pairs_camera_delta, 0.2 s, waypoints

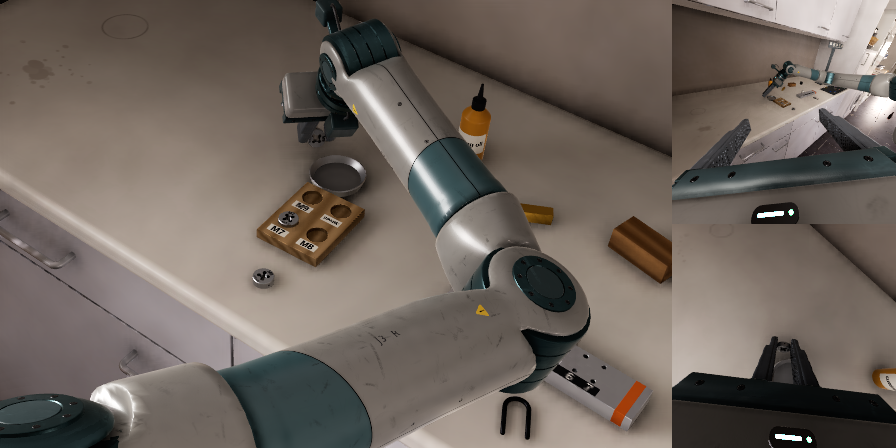R -25 -121 1268, -20 19 96, 97 -8 21, 24. L -594 -182 919, 94 16 32, 22 45 -87, 128. Camera 1727, 6 -73 -68

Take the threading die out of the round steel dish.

R: position x=-16 y=-1 z=-4 rotation rx=-10.9 ry=+2.1 rz=-0.3 grip=-10 | L: position x=+0 y=+0 z=+0 rotation rx=+0.1 ry=+0.1 rz=+0.0
